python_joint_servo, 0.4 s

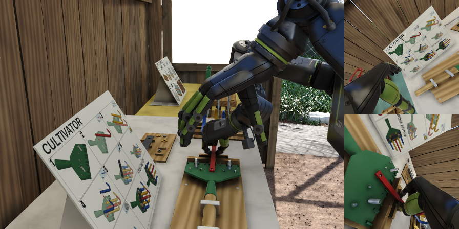R joints 105 18 -113 121 59 -102 92, 429 -115 55, 3 -52 -86, 100 0 4, 1, tips 15 35 124, 16 58 125, 7 45 63, -10 43 56, -22 42 51. L joints 96 73 -52 118 86 -101 42, 403 329 272, 0 0 -100, -100 0 0, 96, tips 15 12 123, 21 -106 124, 4 -106 125, -13 -107 122, -28 -104 102. Torso joints 328. Base. Camera 406 814 451, 16 -95 -28, -99 -16 -1
right.servo_j([1.827, 0.317, -1.964, 2.105, 1.022, -1.788, 1.608])
right.gripper.move(0.001)
right.move_thumb(0.015, 0.035, 0.124)
right.move_index(0.016, 0.058, 0.125)
right.move_middle(0.007, 0.045, 0.063)
right.move_ring(-0.010, 0.043, 0.056)
right.move_little(-0.022, 0.042, 0.051)
left.servo_j([1.668, 1.275, -0.910, 2.058, 1.495, -1.759, 0.725])
left.gripper.move(0.096)
left.move_thumb(0.015, 0.012, 0.123)
left.move_index(0.021, -0.106, 0.124)
left.move_middle(0.004, -0.106, 0.125)
left.move_ring(-0.013, -0.107, 0.122)
left.move_little(-0.028, -0.104, 0.102)
torso.move(0.328)
base.move(0.000, 0.000, 0.000)

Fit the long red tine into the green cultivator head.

right.servo_j([1.851, 0.312, -1.961, 2.106, 1.047, -1.785, 1.606])
right.gripper.move(0.008)
right.move_thumb(0.015, 0.030, 0.124)
right.move_index(0.016, 0.063, 0.125)
right.move_ring(-0.011, 0.042, 0.056)
